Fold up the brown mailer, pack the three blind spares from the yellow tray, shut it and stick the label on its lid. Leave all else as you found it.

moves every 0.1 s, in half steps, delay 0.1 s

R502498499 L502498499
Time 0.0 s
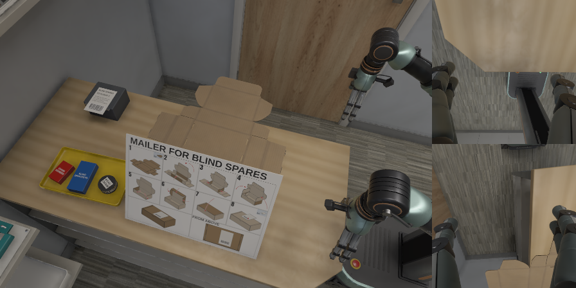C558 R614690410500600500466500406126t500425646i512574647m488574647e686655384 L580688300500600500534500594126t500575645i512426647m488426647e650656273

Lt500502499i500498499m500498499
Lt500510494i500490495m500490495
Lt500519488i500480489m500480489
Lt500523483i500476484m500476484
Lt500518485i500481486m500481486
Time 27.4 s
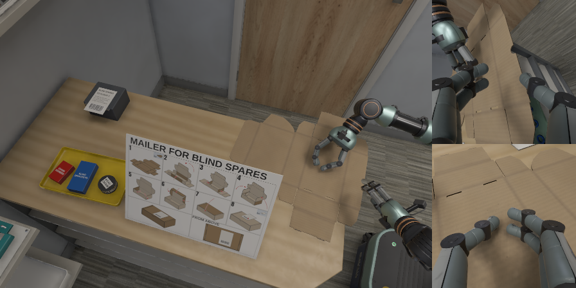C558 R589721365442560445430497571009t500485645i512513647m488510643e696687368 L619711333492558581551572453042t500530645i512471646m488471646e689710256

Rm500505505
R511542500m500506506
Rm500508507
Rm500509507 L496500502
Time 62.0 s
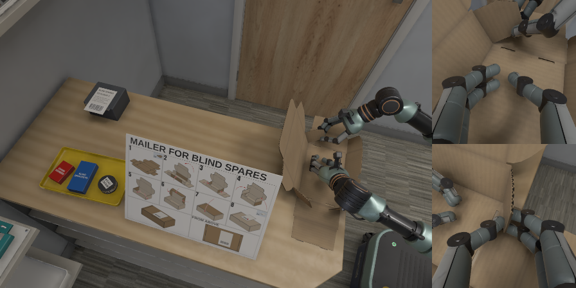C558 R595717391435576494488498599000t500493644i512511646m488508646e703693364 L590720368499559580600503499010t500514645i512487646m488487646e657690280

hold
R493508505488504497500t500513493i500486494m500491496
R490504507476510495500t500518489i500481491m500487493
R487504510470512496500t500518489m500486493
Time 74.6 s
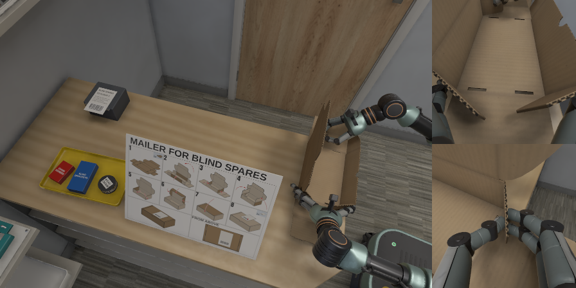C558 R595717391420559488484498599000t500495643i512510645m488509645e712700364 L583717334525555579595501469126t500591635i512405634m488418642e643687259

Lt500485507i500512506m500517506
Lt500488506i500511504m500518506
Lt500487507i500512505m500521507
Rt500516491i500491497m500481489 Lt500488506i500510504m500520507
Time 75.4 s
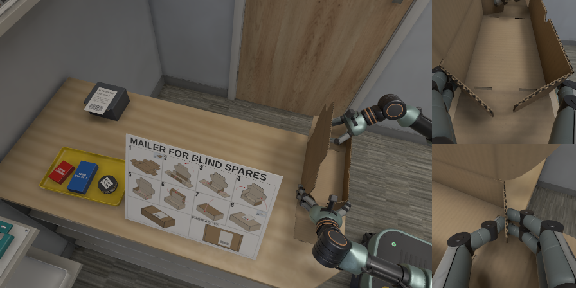C558 R595717391420559488484498599000t500495643i512510645m488509645e712700364 L583717334525555579595500469126t500580643i512428646m488430646e642686259

Li500513504m500526503
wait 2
R502510499499502498500 L498502505501504502500t500478508m500525504
R502510499499504498500 L494504507501506502500
R503510501498506496500 L491504508499506503500t500479507
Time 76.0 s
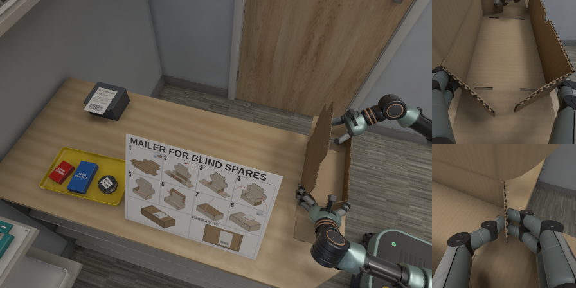C558 R595717391420559490486498599000t500495643i512510645m488509645e713700364 L582717334527555579595500468126t500581642i512429646m488430646e641684260

R503508501498506496500 L491504508499508503500
R502508499498506496500 L491502508499508503500t500480507i500512504m500524504
R504508498499506498500 L492502508499508503500
R504508500501508497500 L492502508499508503500
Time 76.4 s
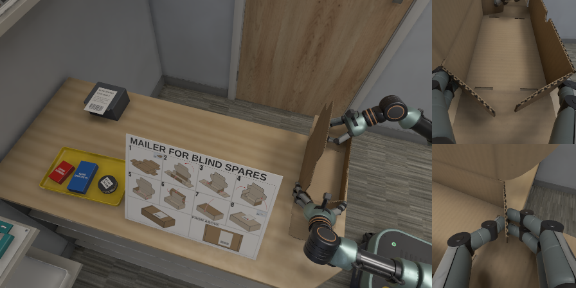C558 R596717391420559493490498599000t500495643i512510645m488509645e713700363 L580717335530555578593500464126t500582642i512429647m488431646e638680262

L494502507501508502500
R502508499498504496500 L498502505
hold
hold
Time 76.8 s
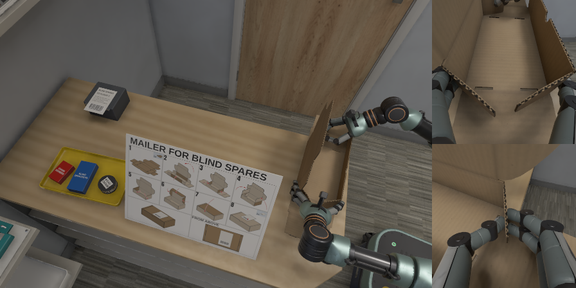C558 R596717392420559496494498600000t500495643i512510645m488509645e713701361 L578717336532555577592500461126t500582642i512429647m488431646e634673264

R500506496495496493500t500512494i500493498m500484492 Li500513504m500523503
R499506492493490490500t500504498i500498500m500494498
R497504488491488489500t500499500i500501500m500501500
R496504486490488487500
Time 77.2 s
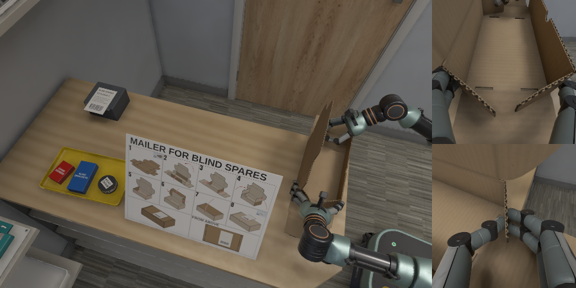C558 R596717391422562491490501599000t500496643i512512646m488511646e712700363 L578717336532555577592500461126t500582642i512430647m488431646e633673264

R494502485488488488500t500497500i500500499m500500499 Lt500481507i500513504m500522504
R493500484489488490500t500498500i500497499m500497499
R493500484489488490500t500493501i500502499m500501499 Li500512504m500521504
R494494485492488491500t500491502i500503500m500503500
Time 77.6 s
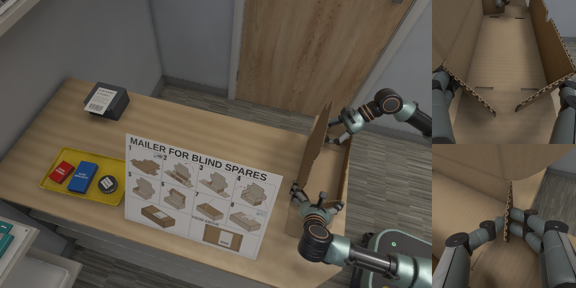C558 R595718389429567480481510598006t500492643i512516646m488514646e707696368 L578717336532555577592501461126t500582641i512430647m488431646e634673264

R499478492495492493500t500487502i500507500m500509500
R502458499
R507448506498496501500t500490501i500507500m500510500
R511452510500496500500i500506500m500506500
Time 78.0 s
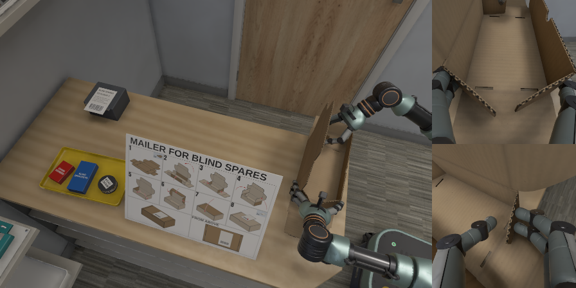C558 R595712388432569475478513597025t500480645i512523646m488522646e705694369 L578718336532555577592501461126t500582642i512430647m488431646e634673264

R513464514502492499500t500493500i500504500
R514476516504486498500t500494500i500502500m500502500 Lt500480508i500513504m500523504
R517486519504480500500t500494500i500502500m500503500
R519494518504478500500t500495500i500503500m500504500
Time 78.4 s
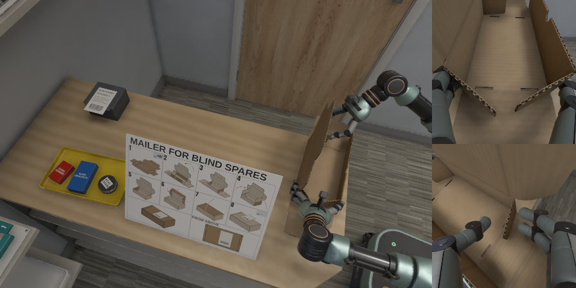C558 R597706391434570471471511595038t500472645i512528646m488528646e704692374 L578717336533555577592501461126t500582642i512430647m488431646e633673264

R520500520505476498500t500495500i500504500m500504500
R520500522507474497500t500495500i500504500m500504500
R520502522506474499500t500495500i500505500m500505500 Lt500478508i500514504m500524504
R521504519506474499500t500496500i500504500
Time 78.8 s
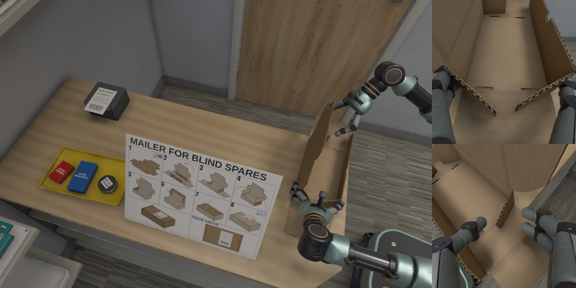C558 R602706395441572462452507588050t500466645i512533646m488533646e704688382 L578717336533555577592501460126t500583641i512431647m488432646e633673264

R521502519505474498500t500495500i500505500m500505500
R520502520505476498500i500504500m500504500
R520502520506476499500t500495500i500506500m500506500
R519502518506474499500
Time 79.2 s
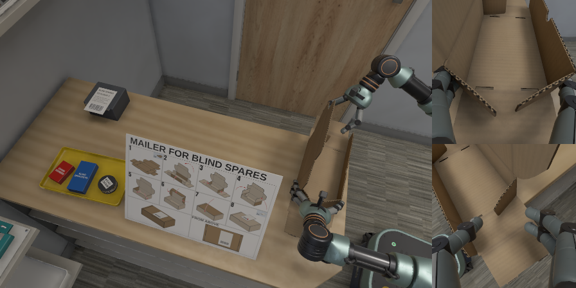C558 R606707400450574455437504578060t500461645i512538646m488538646e702683387 L578717336533555577592501460126t500583641i512431647m488432646e633673264

R520502520507474497500t500494500i500506500m500506500
R519504518507476497500t500496500i500504500m500504500
R517506514506478499500t500494500i500506500m500506500
R514506511504482500500t500497500i500504500m500504500
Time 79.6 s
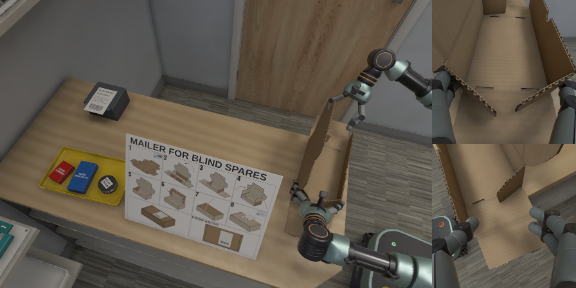C558 R609708403459577451425502567070t500456645i512543646m488543646e701679390 L578717336533555577592501460126t500583641i512431647m488432646e633673264

R513506510504484498500t500494500i500506500m500506500
R512508508504484498500t500497500i500503500m500503500
R509510505502486499500t500494500i500506500m500506500
R506510504502488499500t500497500i500503500m500503500
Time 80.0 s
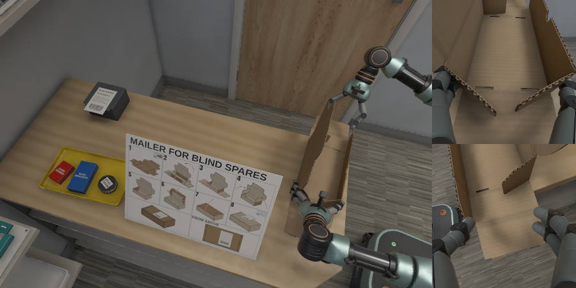C558 R612710405465578448418501557080t500451645i512548646m488548646e699676392 L578717336533555577592501460126t500583641i512431647m488432646e634673264

R507512501502490499500t500494500i500506500m500506500
R506512499503492501500t500498500i500502500m500502500
R504514498503494501500t500494500i500506500m500506500
R503514497500494500500t500498500i500502500m500502500
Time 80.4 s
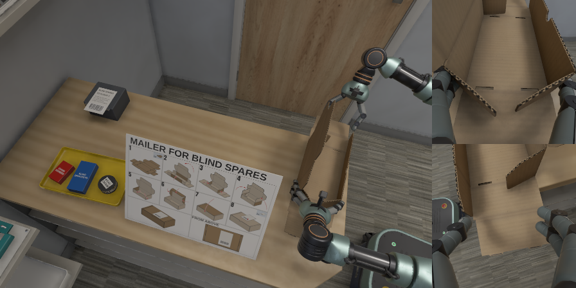C558 R613714405469579447414500550091t500445645i512554646m488554646e698673393 L578717336533555577592501460126t500583641i512431647m488432646e633673264

R503514497500492500500t500493500i500507500m500507500 Lm500525504
R503514497500494500500t500498500i500502500m500502500
R503514497500494500500t500493500i500507500m500507500
R503512497502494499500
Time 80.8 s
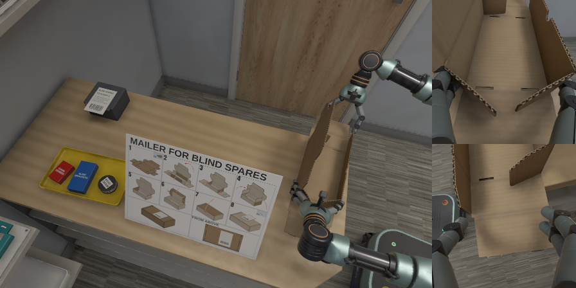C558 R613717405471579445412500547100t500441645i512558647m488558647e696672393 L578717336533555577592501460126t500583641i512431648m488432646e633673264

hold
R504502498
hold
hold
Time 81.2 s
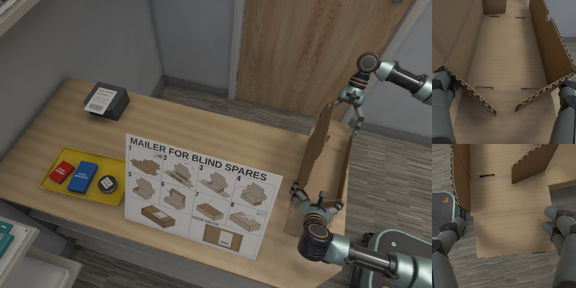C558 R613718405473579445411500545110t500436645i512563647m488563647e695671392 L578717336533555577592501460126t500583641i512431648m488432646e634673264

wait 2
R501494471499500503500t500504500i500498500m500498500
R499492448499502503500t500508501i500495501m500495501
R497494449501502502500t500503500i500499500m500499500
R493494470501502502500t500507501i500495501m500494501 Lm500526504
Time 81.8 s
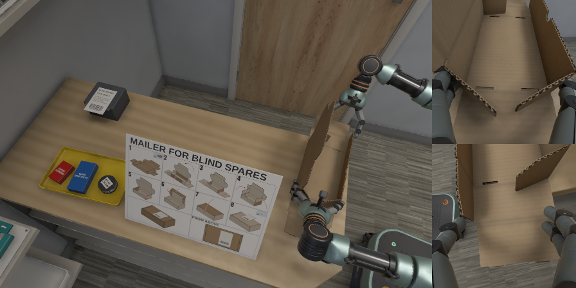C558 R613718398472579445411500546102t500441646i512560647m488560647e698677388 L578717336533555577592501460126t500583641i512431648m488432646e633673265

R493496484t500499500i500498500m500498500
R493498490500502500500t500501500i500496500m500496500
R492498492500502500500t500501499i500497499m500497499
R492498492i500497499m500497499
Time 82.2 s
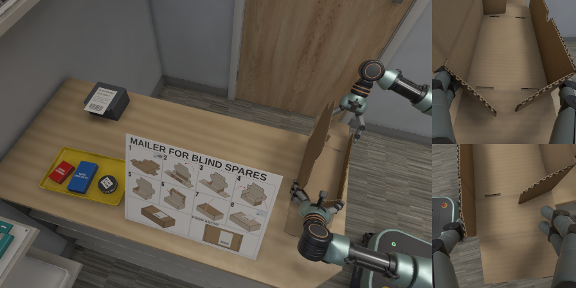C558 R611717395471579446412499547097t500442646i512557647m488556647e697678386 L578717336533555577592501460126t500583641i512431648m488432646e634673264

R492498492t500503500i500496500m500496500
R492498492498502501500t500498500i500495500m500495500 Lm500527504
R492498491t500498500i500495500m500495500 Li500514504
R492498491498504501500i500495500m500495500
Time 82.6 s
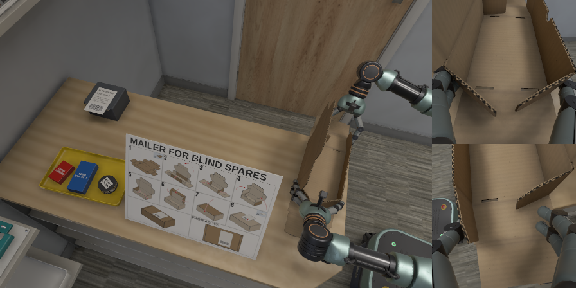C558 R609717394470579446412499547092t500443645i512553647m488552647e696677386 L578717336533555577592501460126t500583641i512431648m488432646e633673265

R490498491498504501500i500495500m500495500
R490498491497504503500i500495500m500495500
R490498491497504503500i500495500m500495500
R489500490496506502500i500495500m500495500
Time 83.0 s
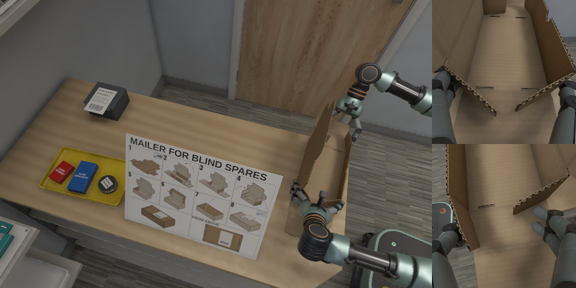C558 R606717392468577445413499549090t500439645i512547647m488547647e695676385 L578717336533555577592501461126t500583641i512431648m488432647e633673264

R486498489496506502500i500495500m500495500
R488498488495506502500i500495500m500495500
R487500486495506502500i500495500m500495500
R486500484497506503500t500511501i500498500m500498500
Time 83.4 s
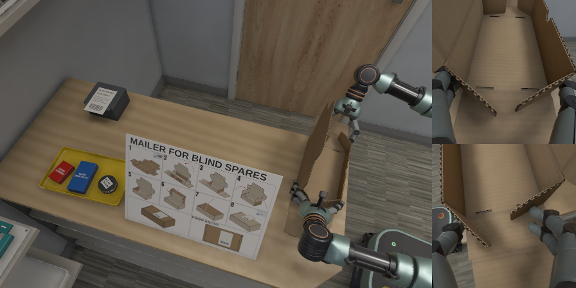C558 R604718391466576444414500552085t500439645i512541647m488541647e694676385 L578717336532555577592501461126t500583641i512431648m488432647e633673264

R489500479497504503500t500515501i500496500m500496500
R487500475t500517501i500495500m500495500
R484502470496504502500t500517501i500492499m500494499
R481504462495504502500t500517501i500490499m500495499 Li500515504m500529504
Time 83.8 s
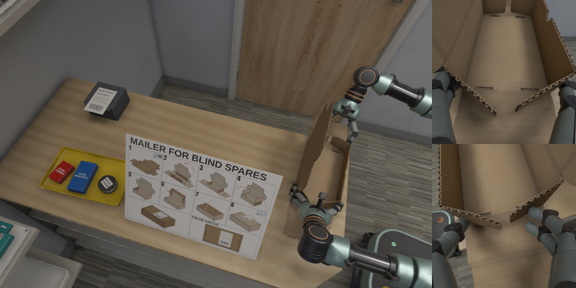C558 R603718389465574443415500553080t500442645i512541647m488537647e693675384 L577717335532555577592501461126t500583642i512431647m488432646e633673264

R476504450493504505500t500518501i500489499m500495499 Lt500470510i500510503m500522504
R470504437493504505500t500519501i500487499m500496500
R464506424492502506500t500520501i500486499m500496500
R461506410490502507500
